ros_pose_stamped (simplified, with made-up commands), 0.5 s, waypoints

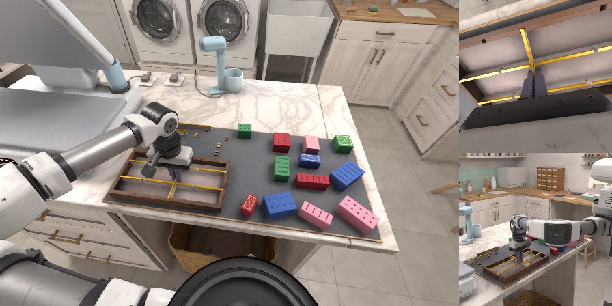R 594 225 914, -1 1 -100, 0 100 1, 3. Base. Head 9 49. Camera 247 11 1451, 65 10 -75, 15 -99 0
pose: {position: {x: 0.5943, y: 0.2251, z: 0.9137}, orientation: {x: -0.002, y: -1.000, z: -0.003, w: 0.003}}
gripper: {position: 0.0031}
base: {forward: 0.0000, left: 0.0000, turn_left: 0.000}
head: {pan: 0.150, tilt: 0.849}

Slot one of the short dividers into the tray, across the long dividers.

pose: {position: {x: 0.5941, y: 0.2259, z: 0.9083}, orientation: {x: -0.001, y: -1.000, z: -0.003, w: 0.001}}
gripper: {position: 0.0141}
base: {forward: 0.0001, left: 0.0000, turn_left: 0.000}
